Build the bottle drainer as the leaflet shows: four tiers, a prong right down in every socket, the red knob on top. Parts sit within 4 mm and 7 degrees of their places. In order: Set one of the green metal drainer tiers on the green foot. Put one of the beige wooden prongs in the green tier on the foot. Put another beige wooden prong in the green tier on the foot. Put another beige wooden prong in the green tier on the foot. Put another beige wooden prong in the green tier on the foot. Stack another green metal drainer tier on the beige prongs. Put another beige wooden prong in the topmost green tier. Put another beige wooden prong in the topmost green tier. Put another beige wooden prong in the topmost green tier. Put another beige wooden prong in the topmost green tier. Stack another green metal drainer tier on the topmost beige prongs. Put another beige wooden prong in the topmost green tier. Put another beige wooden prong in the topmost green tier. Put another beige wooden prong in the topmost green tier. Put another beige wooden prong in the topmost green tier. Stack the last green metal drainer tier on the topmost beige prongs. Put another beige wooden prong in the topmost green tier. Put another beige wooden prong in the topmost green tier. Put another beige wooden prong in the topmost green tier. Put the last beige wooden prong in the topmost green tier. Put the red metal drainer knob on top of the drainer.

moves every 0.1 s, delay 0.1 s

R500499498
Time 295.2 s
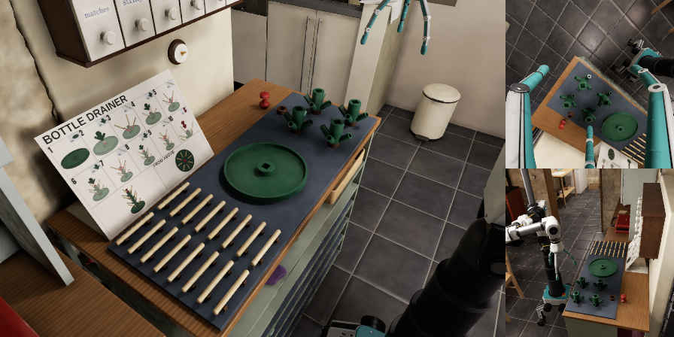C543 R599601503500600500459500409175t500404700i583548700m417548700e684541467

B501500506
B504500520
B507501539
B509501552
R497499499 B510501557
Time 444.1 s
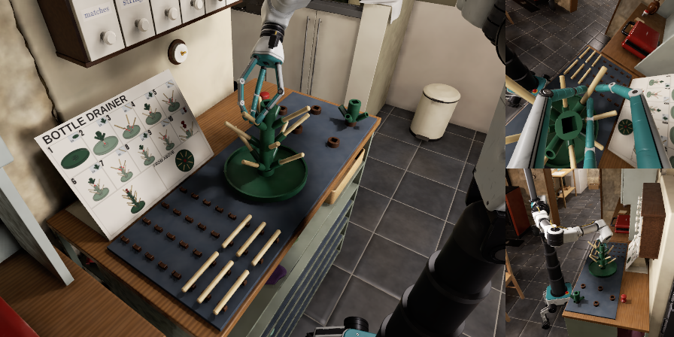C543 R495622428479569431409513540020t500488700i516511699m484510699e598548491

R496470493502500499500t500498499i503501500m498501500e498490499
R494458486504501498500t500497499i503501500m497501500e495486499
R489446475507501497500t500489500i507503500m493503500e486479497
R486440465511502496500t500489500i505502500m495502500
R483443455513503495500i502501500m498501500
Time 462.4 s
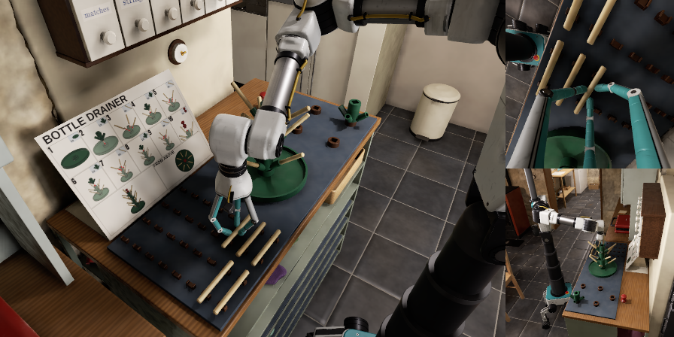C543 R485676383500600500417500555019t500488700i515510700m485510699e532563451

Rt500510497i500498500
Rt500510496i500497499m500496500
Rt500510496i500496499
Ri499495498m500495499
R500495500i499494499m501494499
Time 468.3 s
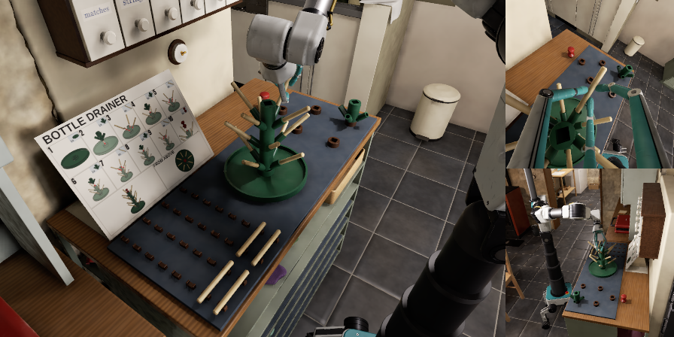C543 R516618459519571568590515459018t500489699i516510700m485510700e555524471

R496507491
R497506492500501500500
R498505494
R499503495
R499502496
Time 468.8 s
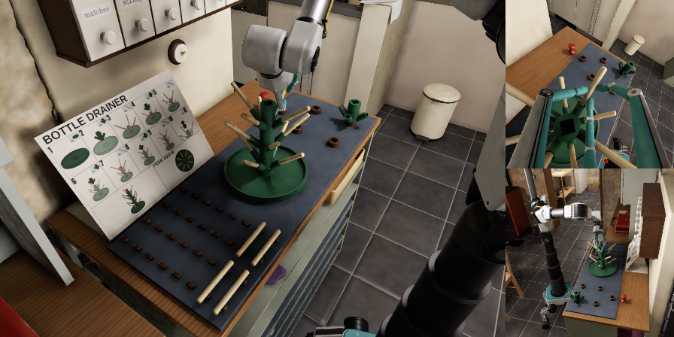C543 R514621456519571568590515459018t500489699i516510700m485510700e552526469

R500500497
hold
hold
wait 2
Rt500499500i500499500m500499500
R501498498t500499500i499500500m500499500
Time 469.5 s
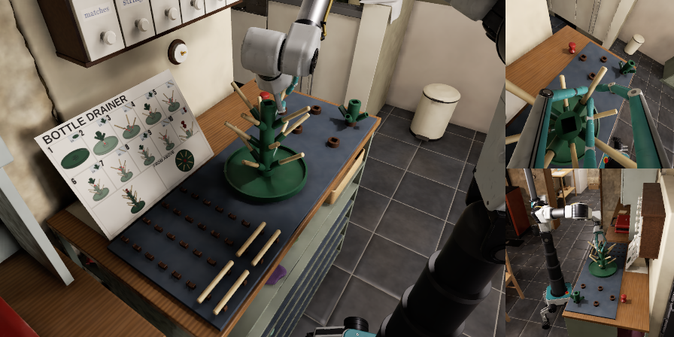C543 R514622455519571567590515459018t500489699i516510700m485510700e551526468

R502492498i501500500m499500500
R504484499500501501500t500500499i502501500m498501500
R510473504498505501500t500499500i503501500m497501500
R517465510495510502500t500498500i503501500m497501500e533484518
R527460520492517504500t500489501i507504500m493504500e552485528
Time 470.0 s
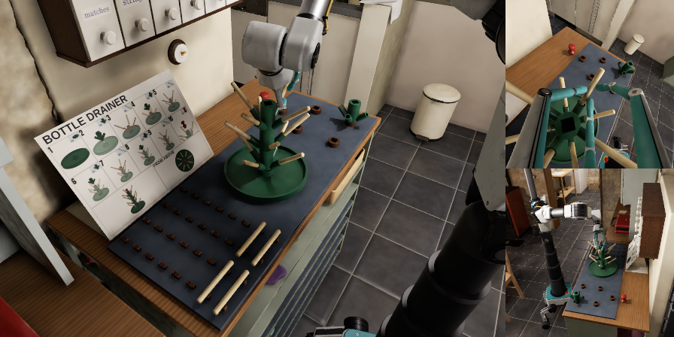C543 R515618455520572567589515457023t500487699i517511700m483511700e553524470

R535459529489523506500t500488500i506503500m495503500e568491535
R544465538487527508500i503501500m498501500e583504540
R550473543487530509500i499499500
R554488546487530510500
R556501547488530511500
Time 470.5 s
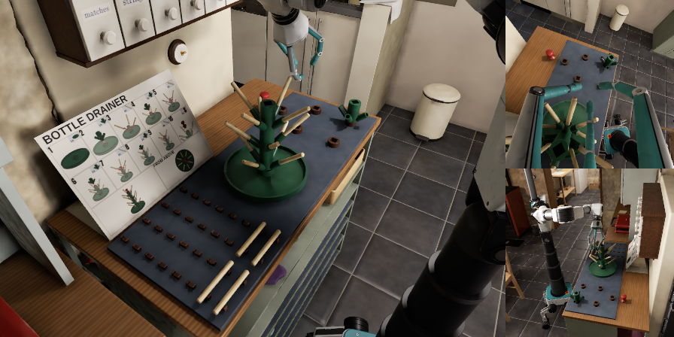C543 R530604467531583547570514430039t500475699i523514700m478513700e581522484

R556515547490528511500
R556525545491527512500
R555534543493526511500
R554539542494525512500e585560489
R553544541495525512500e580546481
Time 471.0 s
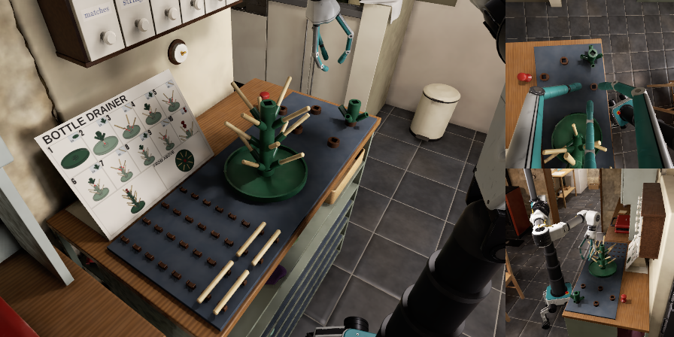C543 R552611485529594519535509407038t500474699i522513700m478513700e620546492

R553545541495526513500e579535474
R552546540496527514500
R549547537497527515500
R544549532499525515500e558527465
R538547527500522514500e548525467
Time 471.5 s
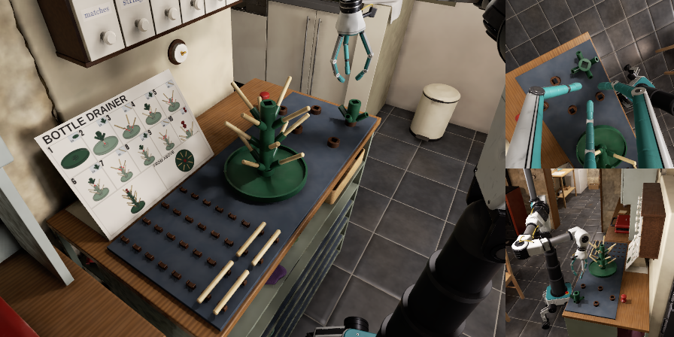C543 R571631501515599503497503400038t500474699i522513700m478513700e651562482

R528541520500517511500e534520474
R519533513500512508500e523514481
R510524507501508505500
R505516502
R502508500
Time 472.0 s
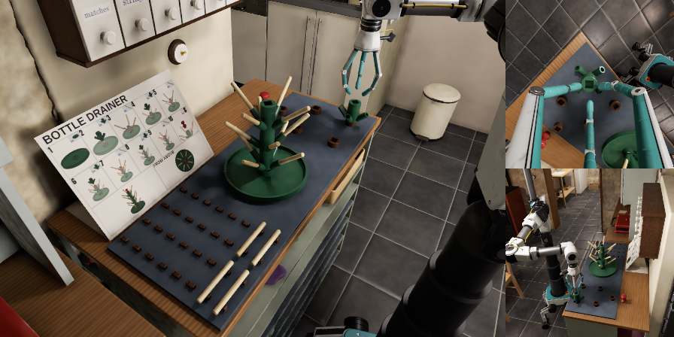C543 R582647510500600499473500404038t500474699i522513700m478513700e666569472

hold
R500500499500500500500
hold
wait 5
R498499498
hold
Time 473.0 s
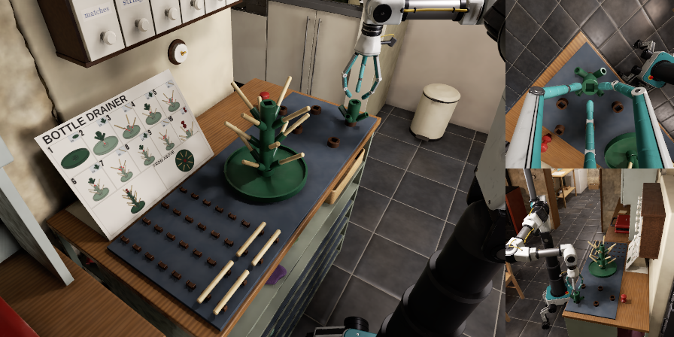C543 R582650510500600500471500404038t500474699i522513700m478513700e667569471

hold
hold
hold
R500503499t500495500i505503499m495502499
R500509499t500493500i506503499m494503499
R500518499i505503500m495503500e495502503
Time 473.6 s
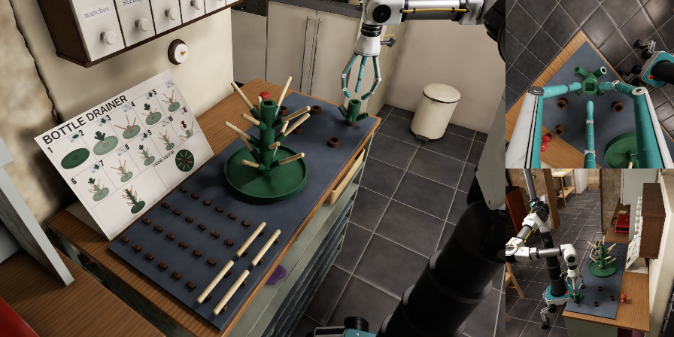C543 R582650510500600500471500404044t500471699i525514699m475514699e666569471

R500523498500499499500e495502503
R500523498e495503503
R500519499
R500513499
R500508499
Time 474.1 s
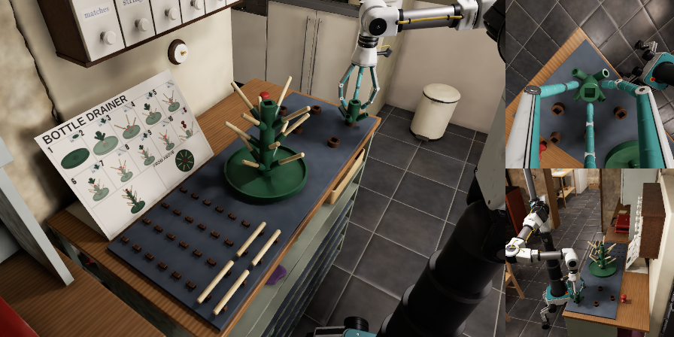C543 R582659510501600500472500404052t500467699i528516699m472516700e665570472

hold
hold
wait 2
Rt500505500i496497500m505497500
hold
Rt500505500i496497500m505497500
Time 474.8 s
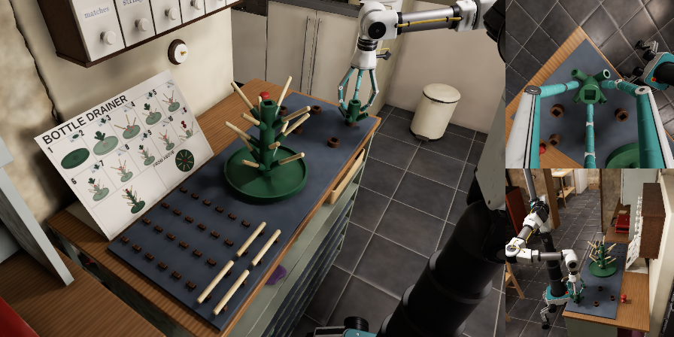C543 R582661510500600500472500404050t500469699i527516700m473516700e664570473

Rt500505500i496498500m505497500
Rt500505500i496498500m505497500
Rt500499500i499500500m505497500
Rt500504499i494497498m505497498
Rt500513496i484491495m515491494
Rt500517495i481489493m518489493
Rt500515496
Ri482489494m518490494
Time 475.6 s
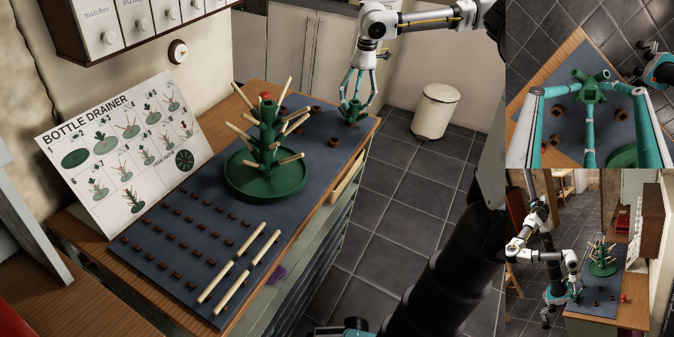C543 R582661510500600500472500404035t500476699i522513699m480511699e664570473

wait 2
R500493498t500515496i481488494m519489493
R500486498
R500475498i480488493m520488493
R499466497500501500500t500516496i479487493e501500499
R492457492500503500500t500518494i477486491m523486491e499500501
R483452484500506500500t500520494i474484490m525485490e493500505
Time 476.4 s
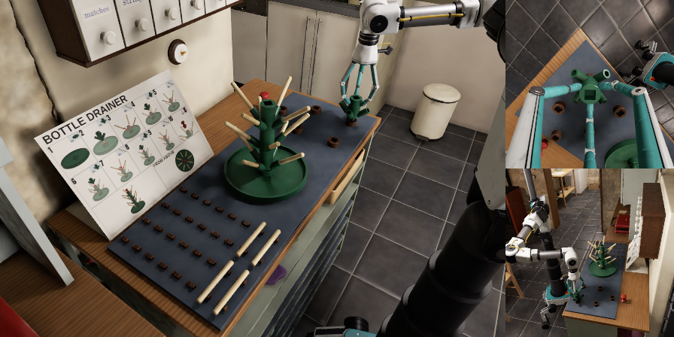C543 R582655510500600500472500404035t500476699i522512699m481511699e665569472

R471447475500509500500e486496511
R462445466500512500500e477493517
R455444460500514500500e469490522
R451444457500514500500e464486525
R449445455499514500500e457482527
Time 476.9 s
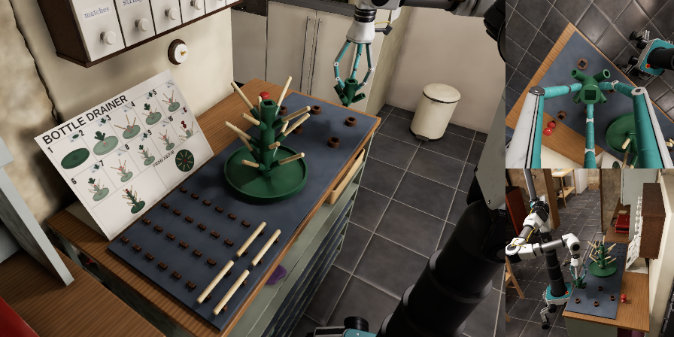C543 R571635500500600500460500408034t500476699i522512699m481512699e660568476

R449445454499514500500e452477527
R448445453499514500500e449473526
R448445453499513500500
R447446453499513500500
R447448452500513500500
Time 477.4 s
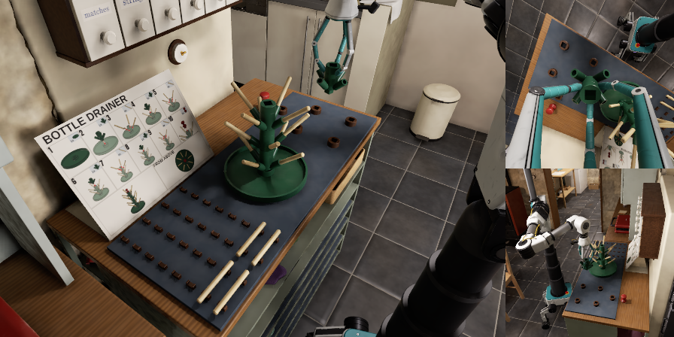C543 R549613481500600500442500418034t500476699i522512699m481512699e639558487

R446451451500513500500
R445454449500514500500
R443460448499515501500
R441468446499517501500
R442482447499518501500e436461489
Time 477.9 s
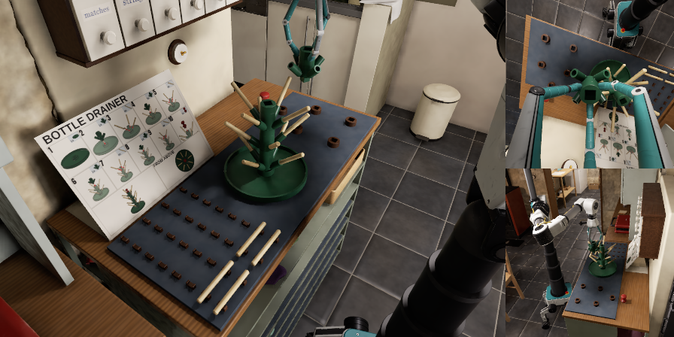C543 R527594462500600501428501431034t500476699i522512699m481512699e611538492

R446495450500518501500e441468486
R458508461500516501500e456480488
R471515472500512501500
R485516484
R494514492
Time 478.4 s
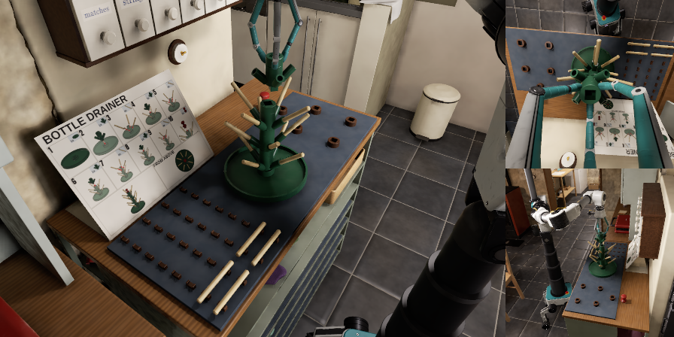C543 R506592443500600501414501450034t500476699i522512699m481512699e587525486

R499508497499501501500
hold
hold
hold
hold
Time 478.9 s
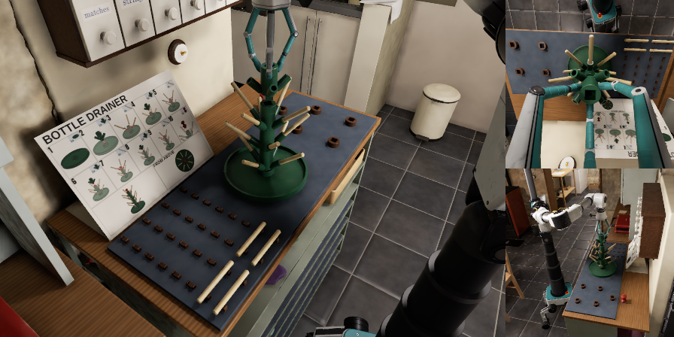C543 R504596442500600500412500452034t500476699i522512699m481512699e585526486

Rm525484489
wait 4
R502497498
hold
hold
hold
R501498498
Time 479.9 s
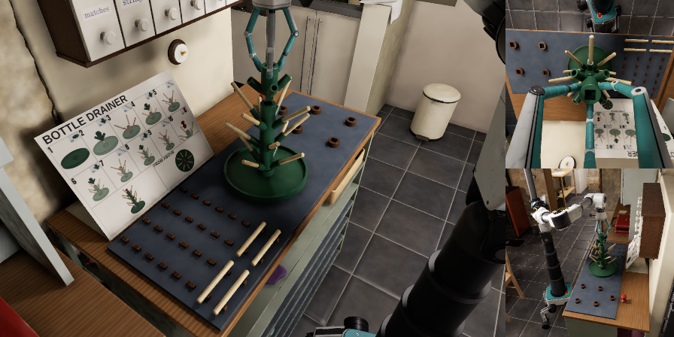C543 R504596442500600500412499452034t500476699i522512699m481511699e585526486

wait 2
R501499498
R500501499500501500500
R500504499
R500505499499501500500
R501505499
R501505499
R501505499
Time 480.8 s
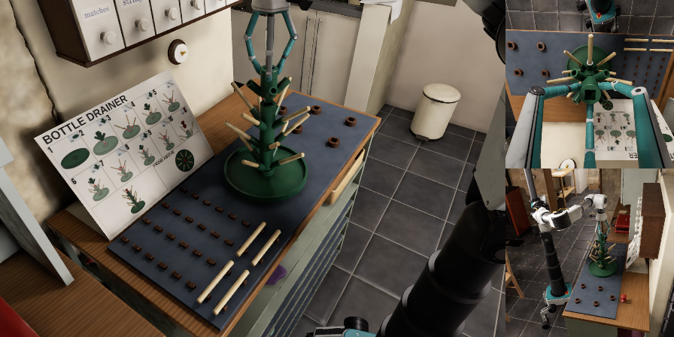C543 R504598442500600499412499453034t500476699i522512699m481511699e585526486

R501506498
R501506498
R501506498
R501505498
R501504498
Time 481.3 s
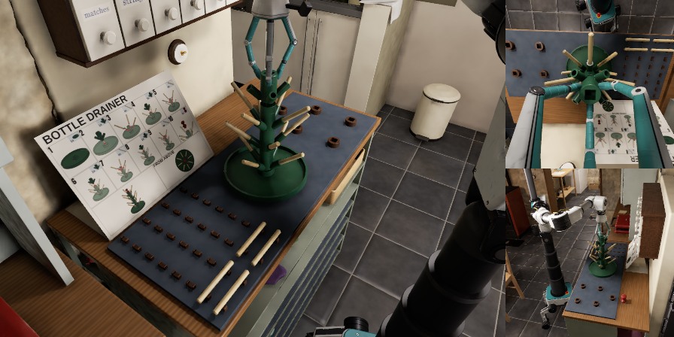C543 R504602442500600499412499453034t500476699i522512699m481511699e585528486

R501504498
R501503498
R501503498
hold
hold
